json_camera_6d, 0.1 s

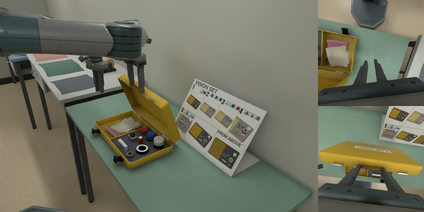R -102 -90 1153, 4 87 49, 56 39 -73, 80. L -329 -90 1394, -1 88 47, -81 -28 52, 24. Base. Camera 743, 1 -88 -47
{"right": {"position": [-0.102, -0.090, 1.153], "rotation": [0.829, -0.303, 0.470, 0.558, 0.391, -0.731], "gripper": 0.080}, "left": {"position": [-0.329, -0.090, 1.394], "rotation": [-0.591, 0.372, -0.716, -0.807, -0.281, 0.520], "gripper": 0.024}, "base": [0.000, 0.000, 0.000]}

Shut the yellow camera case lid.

{"right": {"position": [-0.125, -0.074, 1.143], "rotation": [0.828, -0.317, 0.462, 0.558, 0.396, -0.729], "gripper": 0.076}, "left": {"position": [-0.329, -0.090, 1.394], "rotation": [-0.591, 0.373, -0.716, -0.807, -0.281, 0.520], "gripper": 0.024}, "base": [0.000, 0.000, 0.000]}
